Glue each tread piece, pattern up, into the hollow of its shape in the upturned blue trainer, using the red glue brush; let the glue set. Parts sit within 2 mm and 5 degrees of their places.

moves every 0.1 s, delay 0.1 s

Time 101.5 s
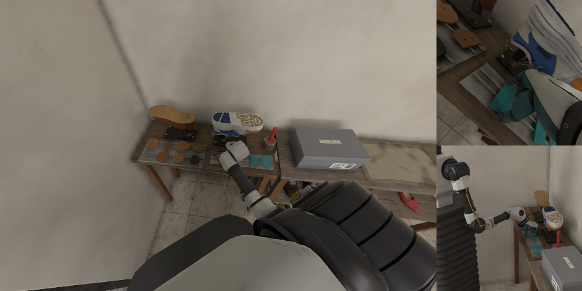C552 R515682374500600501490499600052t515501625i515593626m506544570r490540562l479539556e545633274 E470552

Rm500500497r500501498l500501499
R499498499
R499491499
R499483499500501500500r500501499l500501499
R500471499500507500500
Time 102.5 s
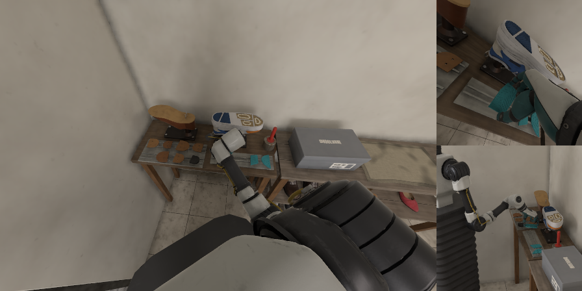C552 R515659373500600501522499598052t515501625i515593626m506544566r490542558l479541553e539633276 E470552

R499445498499530500500
R501447501500530500500
R506456511500529499500
R512467523499529499500
R520481538499529499500
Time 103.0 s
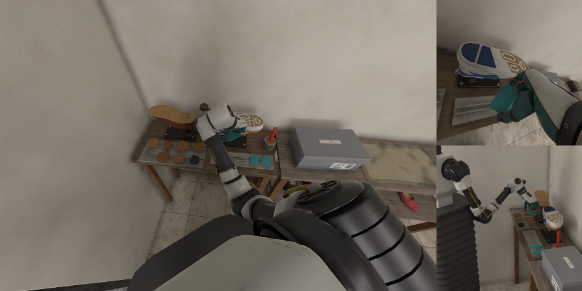C552 R517635376500600501567499574052t515501625i515593626m506544566r490542558l479541553e524628289 E470552

R525492549500528500500
R526498551500526500500
R524499547500524500500
R520499541500521500500
R517498535501518499500
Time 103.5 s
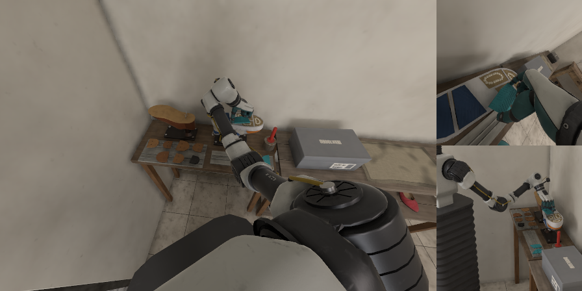C552 R529633399501600499593500536052t515501625i515593626m506544566r490542558l479541553e524612313 E470552

R515499531501515499500
R512503523501511500500
R508507514501507500500
R503510506501504500500
R500510501
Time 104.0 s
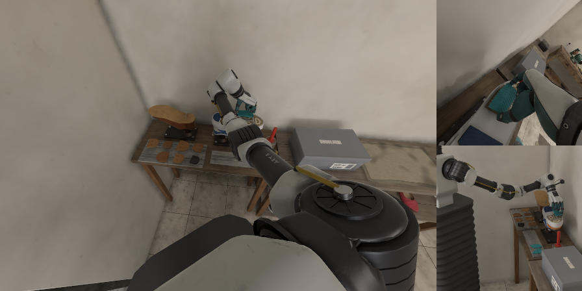C552 R536635411501600499599499516052t515501625i515593626m506544566r490542558l479541553e521595327 E470552

R499506499
hold
hold
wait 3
R500497497
hold
